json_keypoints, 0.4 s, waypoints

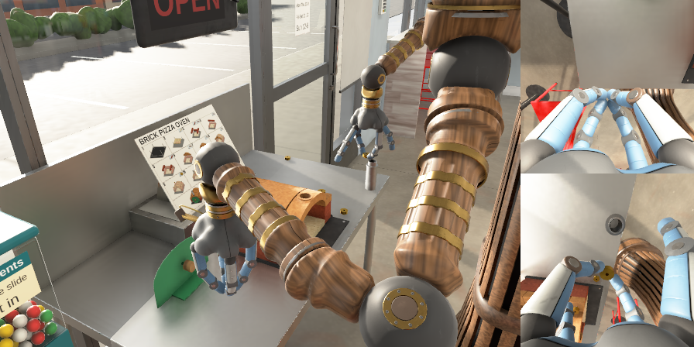R 409 -375 184, 1 0 -100, -81 58 0, 21, tips 0 -20 178, 119 0 175, 0 20 178, -127 0 172. L 450 477 200, 0 0 -100, 71 -71 0, 5, tips 0 12 179, 13 0 180, 0 -12 179, -14 0 180. Base. Camera 31 1024 787, 47 -77 -43, -86 -50 -4
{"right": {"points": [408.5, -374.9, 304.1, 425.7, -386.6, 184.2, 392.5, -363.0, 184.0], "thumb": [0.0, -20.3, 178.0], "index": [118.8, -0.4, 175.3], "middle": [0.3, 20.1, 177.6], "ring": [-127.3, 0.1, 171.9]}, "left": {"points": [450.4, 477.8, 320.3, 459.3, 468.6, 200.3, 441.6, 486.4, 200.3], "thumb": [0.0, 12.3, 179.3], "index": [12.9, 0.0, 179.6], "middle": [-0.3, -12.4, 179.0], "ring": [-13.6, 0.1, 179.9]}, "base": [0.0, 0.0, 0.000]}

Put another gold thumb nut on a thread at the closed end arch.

{"right": {"points": [485.5, -317.1, 317.9, 496.9, -324.3, 198.0, 475.0, -310.3, 197.9], "thumb": [0.0, -11.3, 173.5], "index": [116.1, -0.4, 177.1], "middle": [0.0, 7.7, 170.7], "ring": [-125.5, 0.1, 172.6]}, "left": {"points": [452.1, 478.2, 319.4, 460.7, 469.3, 199.5, 443.7, 486.3, 199.4], "thumb": [0.0, 11.7, 178.9], "index": [11.9, 0.2, 179.1], "middle": [0.5, -12.0, 178.8], "ring": [-12.1, -0.1, 179.3]}, "base": [0.0, 0.1, 0.000]}
